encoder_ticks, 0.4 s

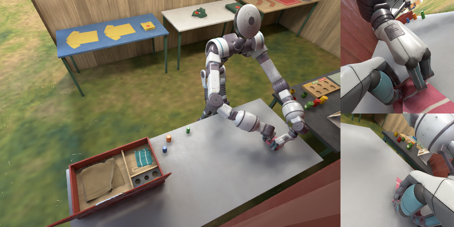R joints 93 30 -82 73 103 -58 -67, 799 -40 21, 12 -1 -99, -12 99 -2, 2, tips 22 50 150, 29 71 152, 6 74 153. L joints 84 13 -54 51 84 -69 -62, 880 -24 23, 1 -6 -100, -12 99 -6, 11, tips 22 -44 152, 30 -74 154, 6 -76 154. Torso joints 470. Base. Camera 1196 -1108 1369, -57 24 -78, 38 92 0
3102,2392,1115,2880,3216,1388,1287,2,22,50,150,29,71,152,6,74,153,3003,2192,1438,2623,3005,1261,1348,11,22,-44,152,30,-74,154,6,-76,154,470,0,0,2048

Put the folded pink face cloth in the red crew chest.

3100,2389,1114,2874,3216,1387,1284,10,22,43,152,30,74,154,6,75,154,3004,2188,1439,2614,3006,1262,1342,12,22,-42,153,30,-74,154,6,-76,155,469,0,0,2048
